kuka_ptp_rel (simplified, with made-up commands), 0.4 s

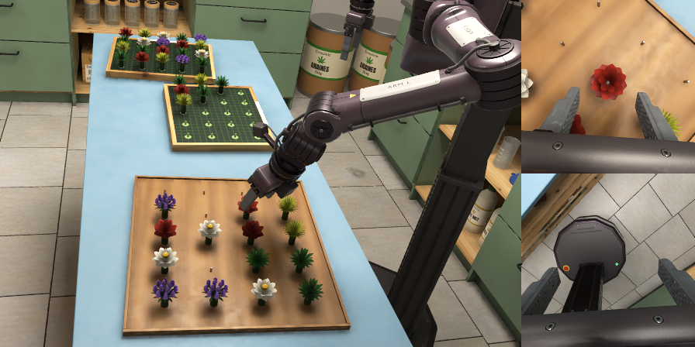R joints 148 26 -146 143 -39 16 -172, 307 -155 205, 0 0 -100, 0 -100 0, 110. L joints 82 121 -113 112 -39 6 58, 287 510 81, 39 -15 -91, -35 -94 0, 62. Torso joints 850. Base. Camera -7 1368 780, 27 -77 -57, -90 -42 14

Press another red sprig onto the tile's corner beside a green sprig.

R: PTP_REL {A1 0.06, A2 0.10, A3 -0.07, A4 0.23, A5 0.01, A6 -0.20, A7 0.04}
L: PTP_REL {A1 1.56, A2 -6.51, A3 -7.15, A4 -3.68, A5 6.39, A6 -1.88, A7 1.58}
